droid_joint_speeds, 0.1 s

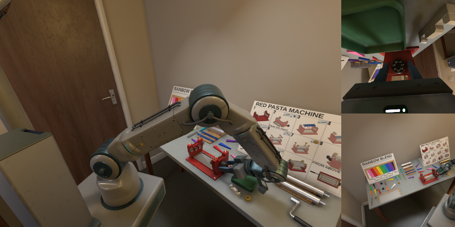R joints 75 57 9 90 37 80 -150, 358 -358 838, 44 75 -50, -87 50 -1, 52. Torso joints 492. Base. Camera -247 -415 1371, 82 42 -38, 40 -91 -13

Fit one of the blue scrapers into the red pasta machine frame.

[0.03, -0.01, -0.01, -0.05, -0.02, 0.06, 0.01, 0.53, 0.000, 0.000, 0.000, 0.00]
